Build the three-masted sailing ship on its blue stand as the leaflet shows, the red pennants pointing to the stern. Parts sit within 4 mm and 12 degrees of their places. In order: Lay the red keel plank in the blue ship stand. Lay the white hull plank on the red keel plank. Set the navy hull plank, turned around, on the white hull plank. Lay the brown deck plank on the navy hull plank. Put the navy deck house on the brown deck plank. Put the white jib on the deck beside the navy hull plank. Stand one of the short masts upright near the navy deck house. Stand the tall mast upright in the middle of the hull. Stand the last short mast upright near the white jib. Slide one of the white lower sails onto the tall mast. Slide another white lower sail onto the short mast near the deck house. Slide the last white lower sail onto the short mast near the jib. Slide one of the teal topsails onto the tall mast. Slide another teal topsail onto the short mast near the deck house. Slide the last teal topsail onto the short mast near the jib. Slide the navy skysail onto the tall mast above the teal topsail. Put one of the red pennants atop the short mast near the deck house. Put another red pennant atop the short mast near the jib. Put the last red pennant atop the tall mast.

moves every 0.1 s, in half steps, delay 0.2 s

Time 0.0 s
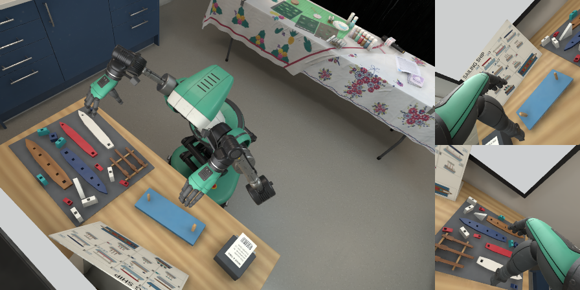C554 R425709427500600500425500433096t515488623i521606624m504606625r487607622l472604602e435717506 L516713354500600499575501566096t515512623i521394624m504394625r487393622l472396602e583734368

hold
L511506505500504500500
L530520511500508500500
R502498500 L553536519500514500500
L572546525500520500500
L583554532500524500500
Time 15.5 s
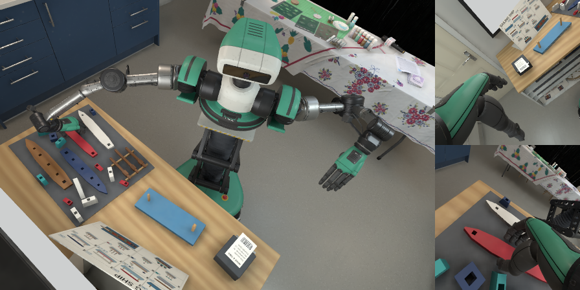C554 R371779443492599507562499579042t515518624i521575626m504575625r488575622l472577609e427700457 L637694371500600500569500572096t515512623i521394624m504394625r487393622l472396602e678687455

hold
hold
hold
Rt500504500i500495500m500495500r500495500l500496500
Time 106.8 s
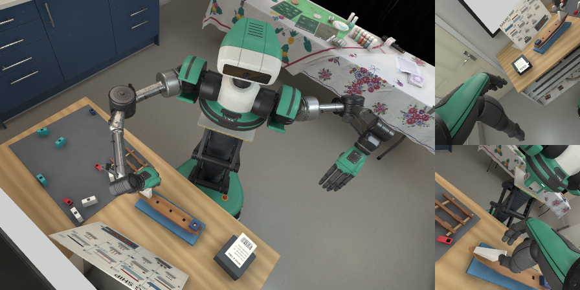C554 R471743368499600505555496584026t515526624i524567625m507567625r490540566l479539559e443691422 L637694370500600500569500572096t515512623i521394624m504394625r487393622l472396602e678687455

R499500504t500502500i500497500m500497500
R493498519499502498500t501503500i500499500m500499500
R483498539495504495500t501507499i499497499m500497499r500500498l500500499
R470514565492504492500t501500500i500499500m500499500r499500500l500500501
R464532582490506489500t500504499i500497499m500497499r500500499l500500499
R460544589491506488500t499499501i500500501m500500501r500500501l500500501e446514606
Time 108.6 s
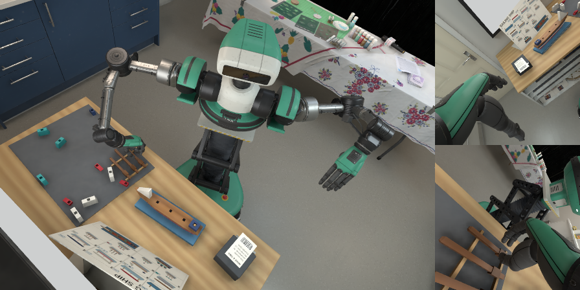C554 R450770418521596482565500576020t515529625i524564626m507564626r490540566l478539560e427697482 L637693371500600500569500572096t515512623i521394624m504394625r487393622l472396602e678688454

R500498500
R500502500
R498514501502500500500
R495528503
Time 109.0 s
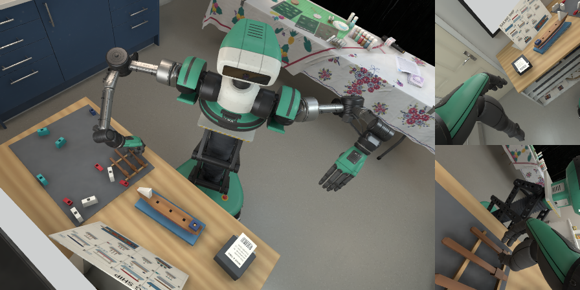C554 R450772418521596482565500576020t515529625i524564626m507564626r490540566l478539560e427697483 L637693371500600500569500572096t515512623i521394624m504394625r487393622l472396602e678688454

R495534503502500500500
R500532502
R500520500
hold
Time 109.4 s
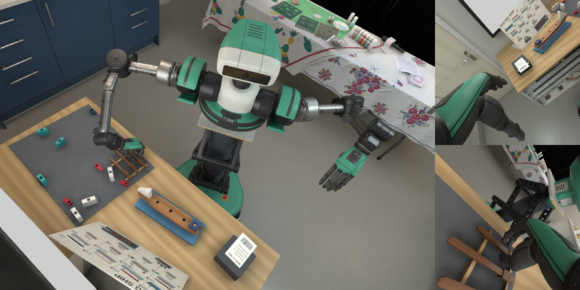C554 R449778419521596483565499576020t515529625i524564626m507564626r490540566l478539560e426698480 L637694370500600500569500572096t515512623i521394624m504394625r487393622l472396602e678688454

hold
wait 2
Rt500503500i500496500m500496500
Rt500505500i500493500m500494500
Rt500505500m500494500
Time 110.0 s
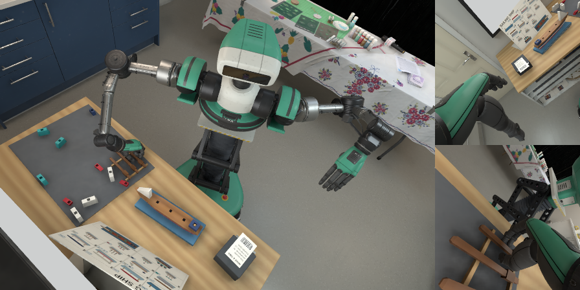C554 R449779419521596483565499576020t515529625i524564626m507564626r490540566l478539560e426698480 L637694371500600500569500572096t515512623i521394624m504394625r487393622l472396602e678688454

Rt500505500i500493500m500494500
Rt500505500i500493500m500494500
Rt500501499i500496499m500498499
Rt501509497i499495497m499496497r500500499l501500499
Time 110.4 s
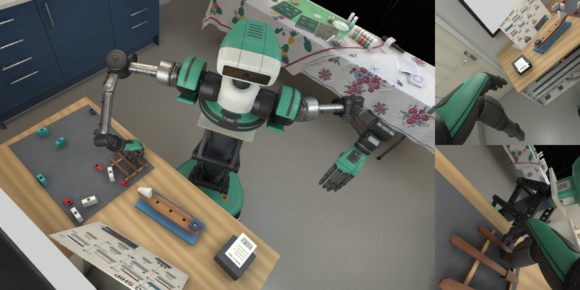C554 R449779419521596483565499576008t515534625i524557626m507557626r490540566l478539560e426698480 L637694371500600500569500572096t515512623i521394624m504394625r487393622l472396602e678688454

R500500500t502517494i498493496m499493496r500500497l501500497
R500498500t503522492i498491496m499491496
R500486500t502521492r500500497l501500497
R500472500i497490496m499491495r500500497l501500497
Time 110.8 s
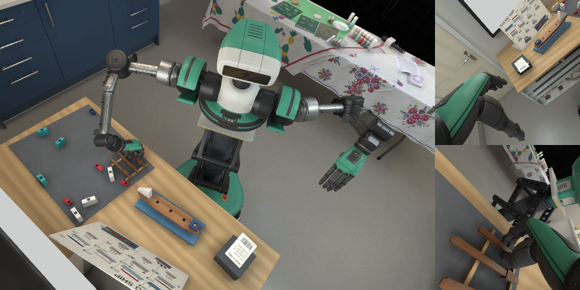C554 R449779419521596483565499576005t515536624i524555625m506556625r490540564l479539558e426698480 L637694370500600500569500572096t515512623i521394624m504394625r487393622l472396602e678688454

R502468500i497490496r500500497
R501472502r500500497l500500498
R500484502m500491496r500500497l500500498
hold
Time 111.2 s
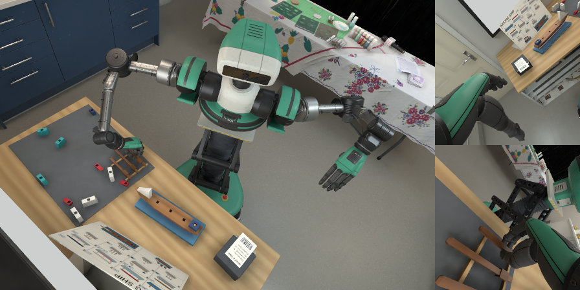C554 R449773419520596483565500576005t515536624i523555625m505556625r490540560l479539555e427697482 L637694371500600500569500572096t515512623i521394624m504394625r487393622l472396602e678688454

Rr500501498l500501498
hold
R502498499
R509486498500508500500r499501499l500501499
R517474496500516500500
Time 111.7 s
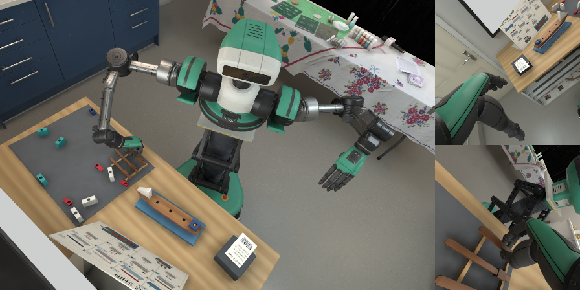C554 R449773419521596483565499576005t515536624i524555625m506556625r491540558l479540552e427697482 L637694370500600500569500572096t515512623i521394624m504394625r487393622l472396602e678688454

R530466493500528500500
R544462488500534500500r500502499l500501499
R553462484500538498500
R556466482503540497500
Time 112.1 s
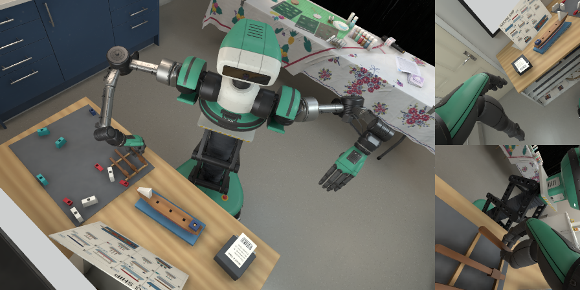C554 R453768418518597481573499568005t515536624i524555625m506556625r490541557l478541551e427696485 L637694370500600500569500572096t515512623i521394624m504394625r487393622l472396602e678688454

R554468482503540495500
R554468482504540493500
R552468479504538491500
R552470479507538489500
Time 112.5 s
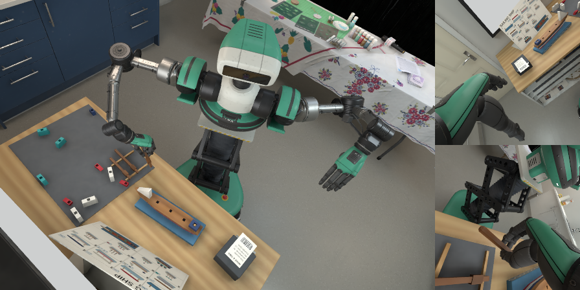C554 R464761414513597478589498546005t515536624i524555625m506556625r490543556l478542551e428695489 L637694370500600500569500572096t515512623i521394624m504394625r487393622l472396602e678688454

R550470479507538487500
R548470479507538487500
R545470476508536485500
R545470474508536483500
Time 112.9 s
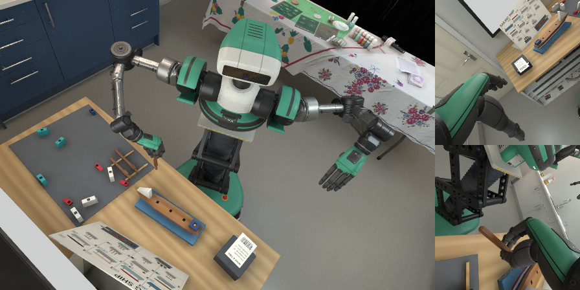C554 R474755410514597479598491519005t515536624i524555625m506556625r490543556l478542551e429695491 L637694371500600500569500572096t515512623i521394624m504394625r487393622l472396602e678688454

R543470473510536484500
R541470473510536484500
R540470470510534482500
R536470468510534482500
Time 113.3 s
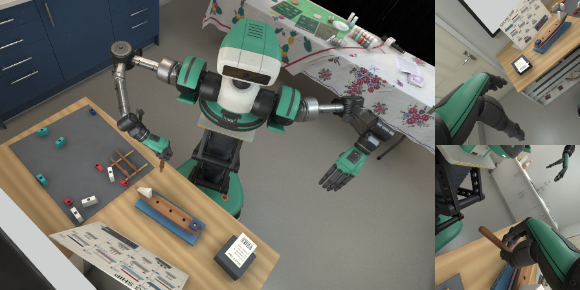C554 R485748404518597482597479489005t515536624i524555625m506556625r490543556l478542551e429695490 L637694371500600500569500572096t515512623i521394624m504394625r487393622l472396602e678688454

R533472467511532480500
R531472466511532480500
R529472464513532478500
R527470463513532478500
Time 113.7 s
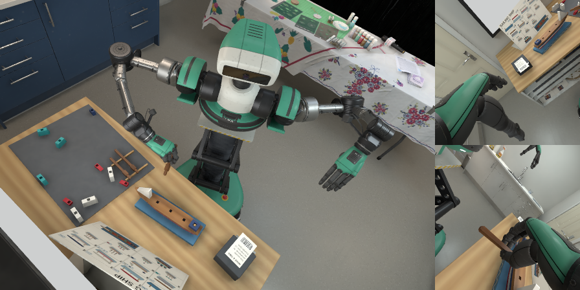C554 R492743398525595484590471468005t515536624i524555625m506556625r490543556l478542551e428695488 L637694371500600500569500572096t515512623i521394624m504394625r487393622l472396602e678688454

R526472461513532478500
R524472460513530478500
R522472460514530477500
R518472459512530476500
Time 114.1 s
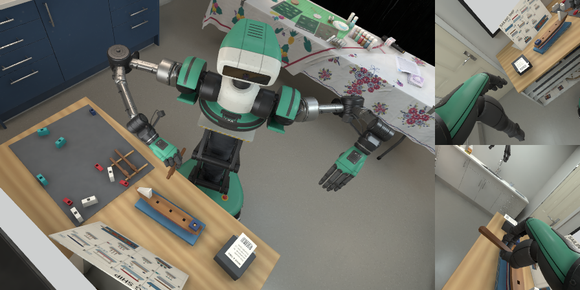C554 R498737390536592486575463445005t515536624i524555625m506556625r490543556l478542551e427695484 L637694370500600500569500572096t515512623i521394624m504394625r487393622l472396602e678688454

R516474459512528476500
R514474458514528477500
R514476456514528475500e495496470
R513478456514528475500e497494470
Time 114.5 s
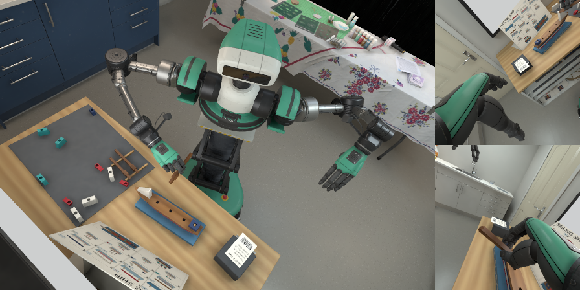C554 R503731380549586486553458426005t515536624i524555625m506556625r490543556l478542551e426696477 L637693371500600500569500572096t515512623i521394624m504394625r487393622l472396602e678688454

R511480455514528475500e499494469
R511484455514528475500
R509486453513526472500
R508490450513526472500
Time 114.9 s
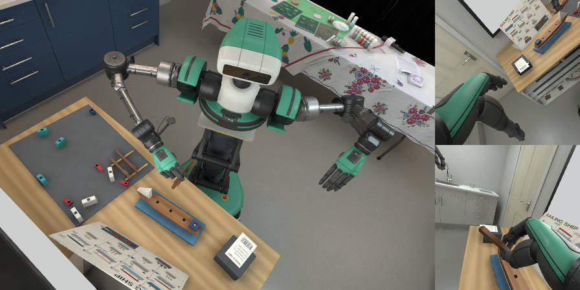C554 R505727372559579484532459415005t515536624i524555625m506556625r490543556l478542551e426695472 L637694371500600500569500572096t515512623i521394624m504394625r487393622l472396602e678687454

R506494450515526473500
R507498452515526473500
R505506452515526471500
R507512454515524471500
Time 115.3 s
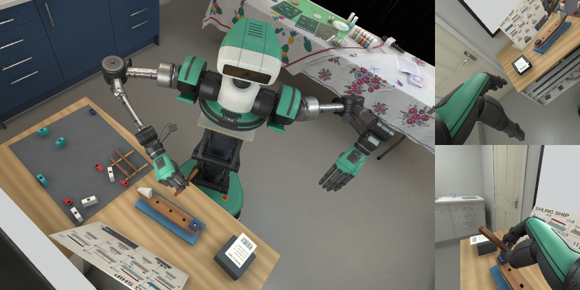C554 R508724360571567479505465406005t515536624i524555625m506556625r490543556l478542551e426694463 L637694370500600500569500572096t515512623i521394624m504394625r487393622l472396602e678687455

R504522458515524471500
R503530462513526472500
R500538467513526472500
R500544473513526470500
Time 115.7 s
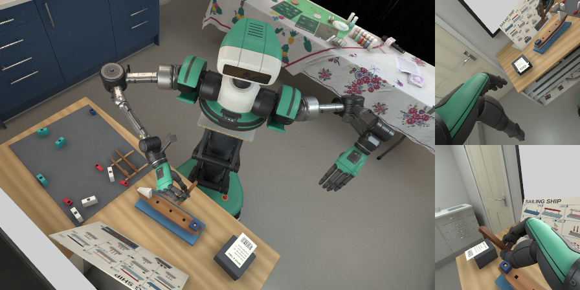C554 R509727352578556473485475404005t515536624i524555625m506556625r490543556l478542551e427698457 L637694370500600500569500572096t515512623i521394624m504394625r487393622l472396602e678687455

R501548480513526470500
R501552488513526470500e518570502
R501552494511524472500
R501552496510522474500
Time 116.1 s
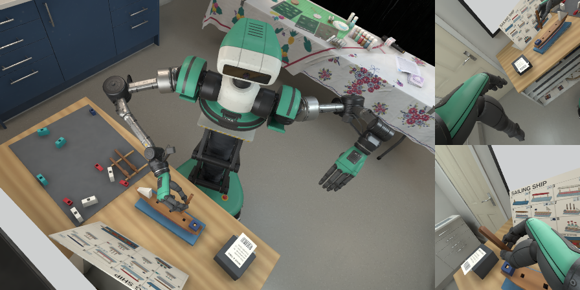C554 R510736345582541461462490408005t515536624i524555625m506556625r490543556l478542551e430716455 L637694370500600500569500572096t515512623i521394624m504394625r487393622l472396602e678687455

R500546498507516481500
R500538500504508491500
R500522502501504496500
hold
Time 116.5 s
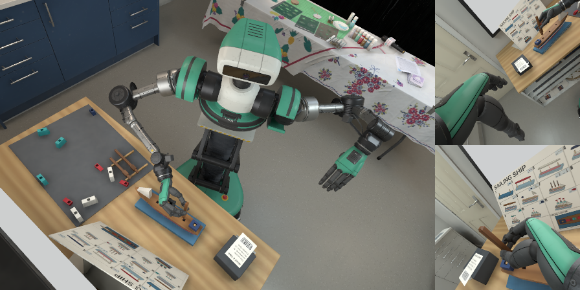C554 R510745344582531453450502414005t515536624i524555625m506556625r490543556l478542551e434726457 L637693370500600500569500572096t515512623i521394624m504394625r487393622l472396602e678687454

R502500500500500500500
R502500500
hold
hold
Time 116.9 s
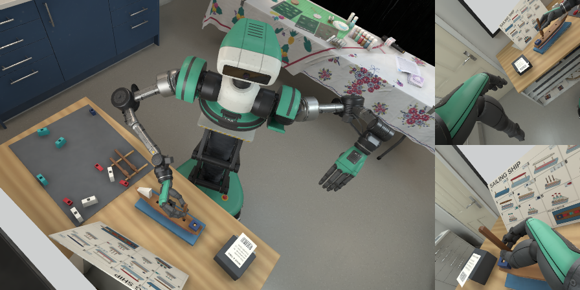C554 R510747344582530451448503415005t515536624i524555625m506556625r490543556l478542551e435728458 L637693371500600500569500572096t515512623i521394624m504394625r487393622l472396602e678687454

R502502499
R503506497
R503512497
R500514498
R500518500
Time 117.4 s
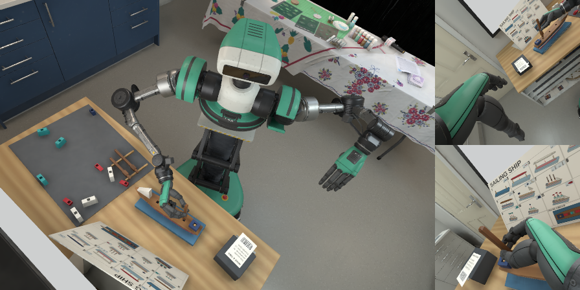C554 R510748344582530452448503414005t515536624i524555625m506556625r490543556l478542551e435729457 L637694371500600500569500572096t515512623i521394624m504394625r487393622l472396602e678687454

R500520500
R500516500
R500506500
hold
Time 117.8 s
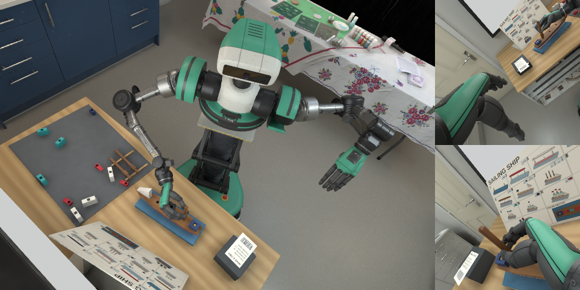C554 R510752344582530452448503414005t515536624i524555625m506556625r490543556l478542551e436731458 L637694370500600500569500572096t515512623i521394624m504394625r487393622l472396602e678687454

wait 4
R498498500
hold
R500498500
hold
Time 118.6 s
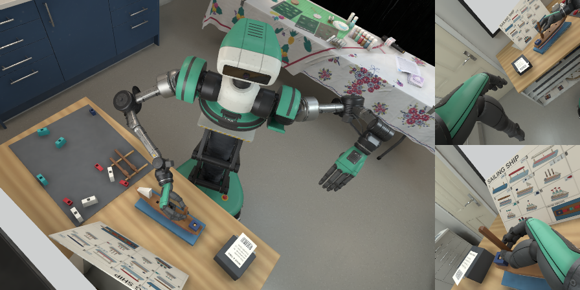C554 R510753344582530452448503414005t515536624i524555625m506556625r490543556l478542551e436731458 L637694370500600500569500572096t515512623i521394624m504394625r487393622l472396602e678687454

R500500500
R500506500
R500514500
R502516500
R502516500
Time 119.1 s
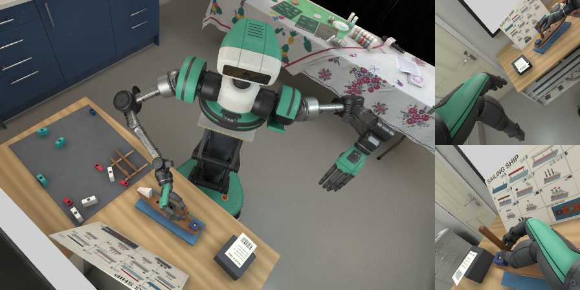C554 R510754344582530452448503414005t515536624i524555625m506556625r490543556l478542551e437732458 L637694370500600500569500572096t515512623i521394624m504394625r487393622l472396602e678687454

hold
hold
hold
hold
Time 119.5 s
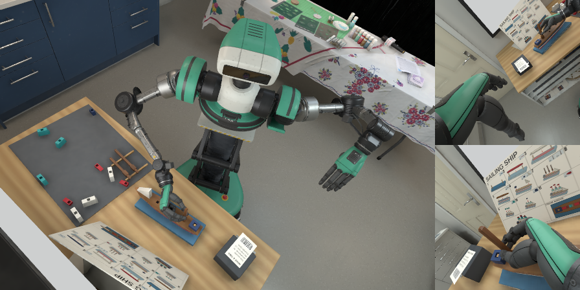C554 R510756344582530452448503414005t515536624i524555625m506556625r490543556l478542551e438734458 L637694371500600500569500572096t515512623i521394624m504394625r487393622l472396602e678687454

hold
Rt501510497i499494498m500495498
Rt499500500i500499500m500499500
Rt500499500i500501500m500501500
Rt500499500i500502500m500502500
Rt500499500i500502500m500502500
Rt500498500i500503500m500503500
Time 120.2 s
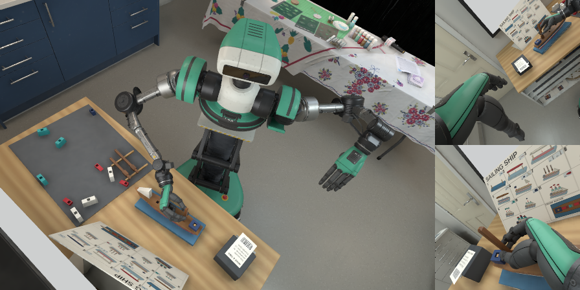C554 R510756344582530452448503414009t515534624i524557626m506558626r490543556l478542551e438734458 L637694371500600500569500572096t515512623i521394624m504394625r487393622l472396602e678687454

Rt500495500i500506500m500505500r500500503l500499503
Rt500496500r500499504
Rt500498500r500498507l501498506
Rl500499503
